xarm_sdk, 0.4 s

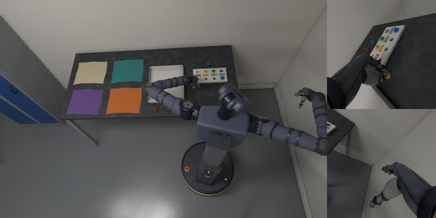R 373 -483 336, 0 0 -100, 100 0 0, 96, tips 15 -12 123, 21 106 124, 4 106 125, -13 107 122, -28 104 102. L 482 267 101, 0 0 -100, -95 31 0, 5, tips 14 -37 124, 24 -56 126, 6 -58 125, -10 -41 57, -21 -40 52. Base. Camera -574 76 1734, 42 21 -88, 27 -96 -9
right.set_servo_cartesian([373.2, -482.8, 335.7, -180.0, -0.1, 90.0])
right.set_gripper_position(850)
right.move_thumb(14.9, -12.0, 123.1)
right.move_index(21.1, 105.6, 124.2)
right.move_middle(3.9, 106.2, 125.3)
right.move_ring(-12.6, 106.7, 121.6)
right.move_little(-28.2, 104.4, 102.2)
left.set_servo_cartesian([481.6, 266.8, 100.9, -180.0, 0.0, -108.2])
left.set_gripper_position(42)
left.move_thumb(13.6, -37.3, 124.4)
left.move_index(24.3, -55.9, 126.0)
left.move_middle(6.0, -58.0, 124.8)
left.move_ring(-9.7, -41.0, 57.4)
left.move_little(-21.4, -40.5, 52.0)
base.move(0.0, 0.0, 0.0)

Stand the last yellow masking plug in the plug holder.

right.set_servo_cartesian([373.5, -483.2, 335.5, -180.0, -0.1, 90.0])
left.set_servo_cartesian([540.0, 231.0, 104.3, -180.0, 0.0, -109.5])
left.set_gripper_position(0)
left.move_thumb(17.7, -51.3, 120.4)
left.move_index(22.3, -47.4, 123.0)
left.move_middle(6.0, -52.0, 122.7)
left.move_ring(-10.6, -42.4, 56.0)
left.move_little(-21.1, -40.9, 51.5)
